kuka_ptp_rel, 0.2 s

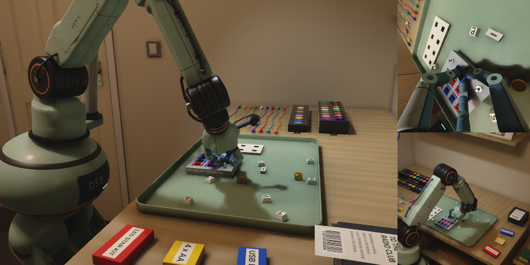R joints 13 33 109 54 55 34, 435 58 43, 0 65 -76, 0 -76 -65, 12, tips 0 -17 146, 11 6 145, -11 5 145. Torso joints 257. Base. Camera 644 -768 352, -32 91 -27, 95 32 -4

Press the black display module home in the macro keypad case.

PTP_REL {A1 0.05, A2 -0.91, A3 0.03, A4 -0.56, A5 0.56, A6 0.89}
GRIP(0.0)
